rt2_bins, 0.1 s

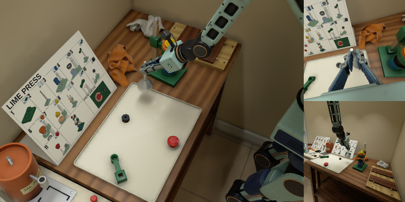R 605 169 190, 69 20 -69, 27 -96 0, 11. Base. Camera 34 836 1100, 39 -48 -78, -77 -64 1

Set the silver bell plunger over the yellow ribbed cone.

0 124 115 140 128 128 123 241 128 128 128
